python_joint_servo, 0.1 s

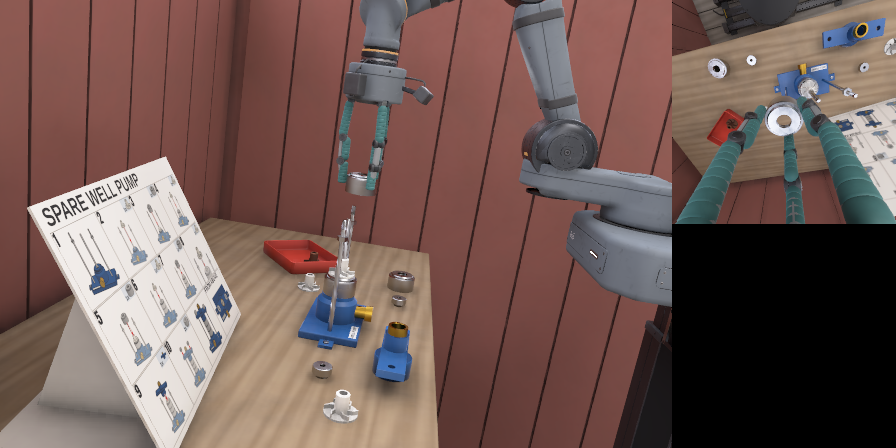R joints 8 -10 14 103 -21 75 -49, 543 -14 260, 0 -1 -100, -50 87 0, 56. Torso joints 801. Base. Camera 461 1018 410, 11 -97 -23, -98 -14 13
arm.servo_j([0.143, -0.175, 0.247, 1.790, -0.372, 1.305, -0.853])
arm.gripper.move(0.056)
torso.move(0.801)
base.move(0.000, 0.000, 0.000)

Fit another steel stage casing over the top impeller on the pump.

arm.servo_j([0.064, -0.194, 0.276, 1.783, -0.356, 1.276, -0.748])
arm.gripper.move(0.052)
